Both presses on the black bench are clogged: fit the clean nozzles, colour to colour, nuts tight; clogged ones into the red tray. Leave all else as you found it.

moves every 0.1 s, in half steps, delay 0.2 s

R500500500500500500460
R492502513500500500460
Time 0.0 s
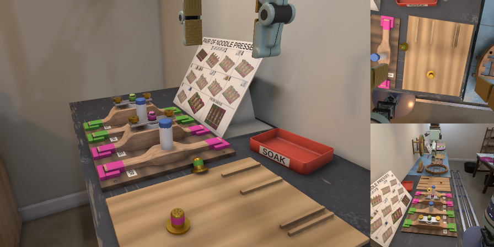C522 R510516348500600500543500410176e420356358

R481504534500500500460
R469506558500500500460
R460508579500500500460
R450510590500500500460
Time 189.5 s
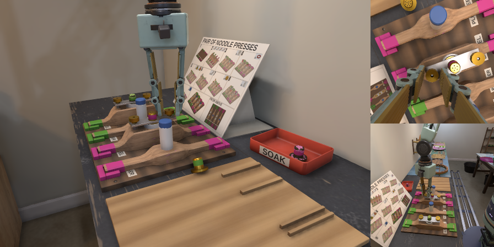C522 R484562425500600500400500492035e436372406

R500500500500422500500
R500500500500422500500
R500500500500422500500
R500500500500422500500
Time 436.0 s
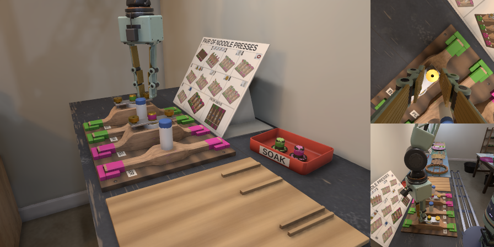C522 R461563473500600500596500470035e420374436

R500500500500424500500
R500500500500424500500
R500500500500422498500
R500500500500422498500
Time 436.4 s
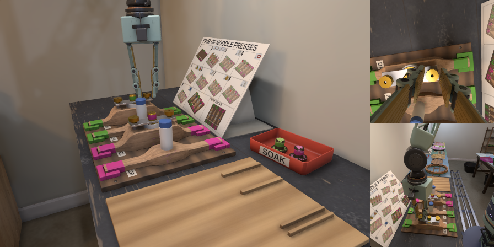C522 R461563473499600500596500530035e420374436

R500500500500424500500
R500500500500424500500
R500500500500422500500
R500500500500420500500
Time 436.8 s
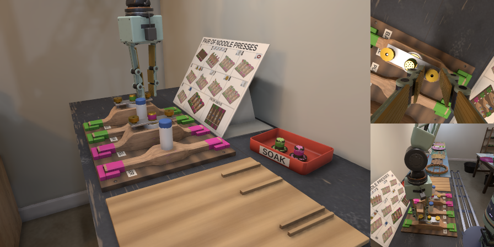C522 R461563473500600500562500579035e420374436

R500500500500422500500
R500500500500422500500
R500500500500422500500
R500500500500426500500
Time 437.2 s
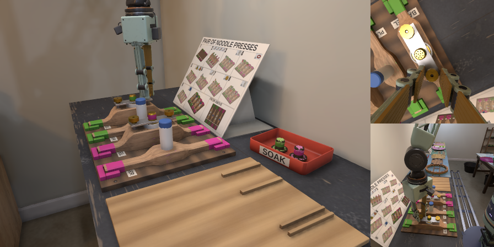C522 R461562473500600500505500600035e420374436

R500500500500434500500
R500500500500450500500
R500500500500476500500
hold
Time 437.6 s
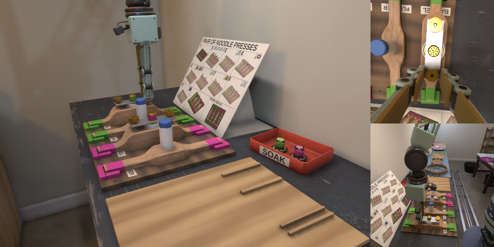C522 R461563473500600500457500590035e420374437

hold
R500502500500500500481
hold
R500500500
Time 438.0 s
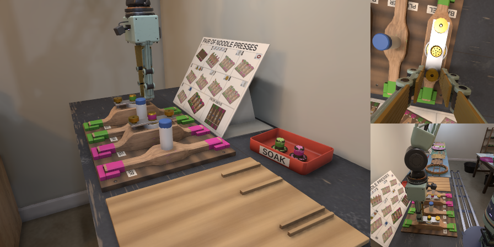C522 R461563473500600500454500589034e420374437

hold
hold
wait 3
R500500500500528500500
R500500500500556500500
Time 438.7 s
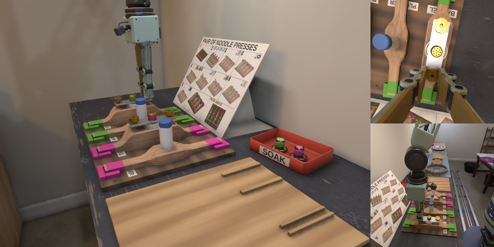C522 R461563473500600500454500589025e420374437

R500500500500568500500
R500500500500574500500
R500500500500576500500
R500500500500576500500
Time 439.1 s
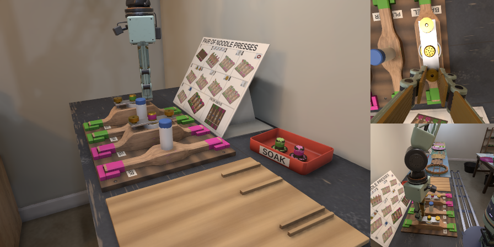C522 R461563473500600500495500600025e420374437

R500500500500576500500
R500500500500578500500
R500500500500578500500
R500500500500580500500
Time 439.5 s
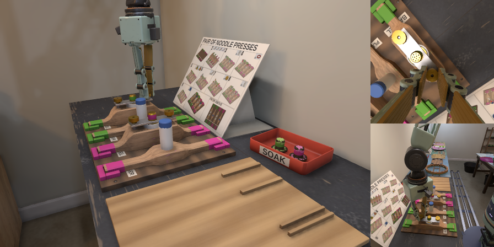C522 R461563473500600500552500585025e420374437

R500500500500580500500
R500500500500578500500
R500500500500576500500
R500500500500576500500
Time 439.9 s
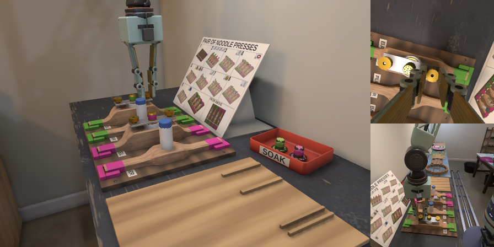C522 R461563473500600500592500540025e420374437

R500500500500578500500
R500500500500578500500
R500500500500578500500
R500500500500578500500
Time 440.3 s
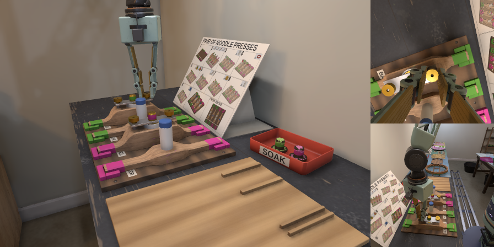C522 R461563473500600500598500481025e420374437

R500500500500578500500
R500500500500578500500
R500500500500578500500
R500500500500578500500
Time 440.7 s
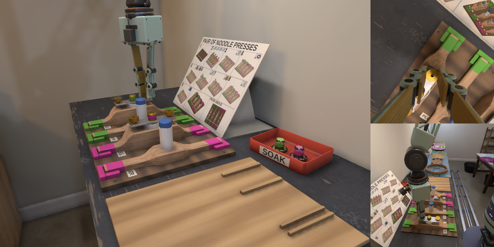C522 R461563473500600500570500428025e420374437

R500500500500578500500
R500500500500578500500
R500500500500576500500
R500500500500576500500
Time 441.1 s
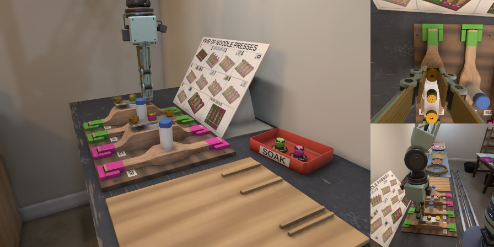C522 R461563473500600500516500401025e420374437

R500500500500578500500
R500500500500580500500
R500500500500580500500
R500500500500578500500
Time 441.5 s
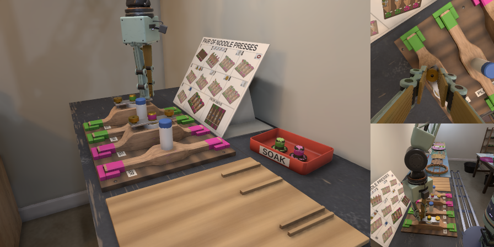C522 R461563473500600500457500410025e420374437

R500500500500578500500
R500500500500578500500
R500500500500576500500
R500500500500576500500
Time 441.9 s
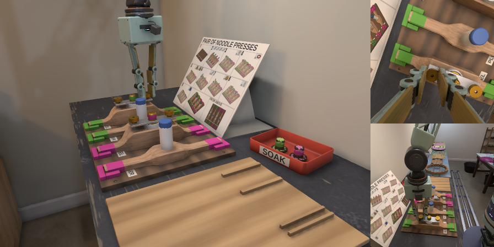C522 R461563473500600500413500450025e420374437

R500500500500576500500
R500500500500572500500
R500500500500566500510
R500500500500544500500
